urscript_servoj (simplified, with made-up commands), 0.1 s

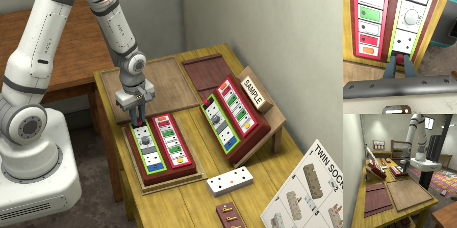R joints -25 28 136 1 16 95, 384 150 74, 0 0 -100, -95 -32 0, 17. Torso joints 537. Base. Camera 177 -1162 1225, 18 74 -65, 96 -28 -6
servoj([-0.4317, 0.4860, 2.3790, 0.0132, 0.2755, 1.6615])
rq_move(215)
set_torso([0.537])
set_base([0.000, 0.000, 0.0000])

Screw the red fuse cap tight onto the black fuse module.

servoj([-0.4297, 0.4915, 2.3782, 0.0097, 0.2701, 2.1957])
rq_move(224)
set_base([0.000, 0.000, -0.0003])
